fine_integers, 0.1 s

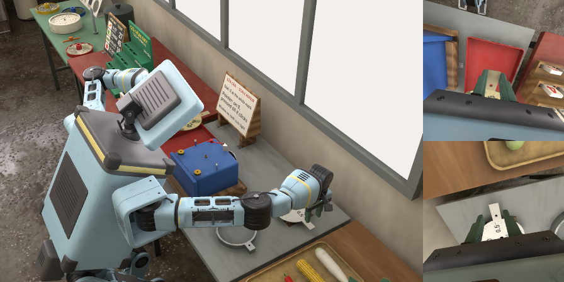R 664 -375 80, 0 1 -100, -100 0 0, 42. L 375 320 177, 0 0 -100, 2 100 0, 25. Base. Camera -245 -1228 1397, 38 68 -62, 86 -50 -2
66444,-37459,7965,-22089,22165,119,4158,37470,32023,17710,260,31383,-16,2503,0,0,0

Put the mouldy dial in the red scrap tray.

66464,-37446,7949,-22092,22168,121,4158,37408,32331,11410,223,31373,13,1716,-1,-2,0
